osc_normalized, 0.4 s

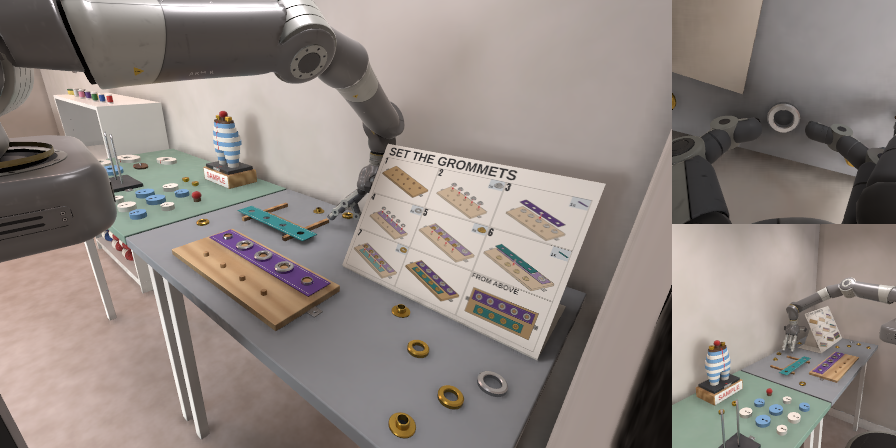R 780 68 23, 0 0 -100, -41 91 0, 47, tips 0 -36 158, 30 125 157, 0 34 160, -30 125 157. Camera 108 -553 435, 59 70 -41, 77 -64 1

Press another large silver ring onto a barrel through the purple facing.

[0.000, -0.001, -0.106, 0.000, 0.000, 0.000, 0.38, 0.000, 0.000, 0.000, 0.000, 0.000, 0.000, 0.000, 0.000, 0.000, 0.000, 0.000, 0.000]
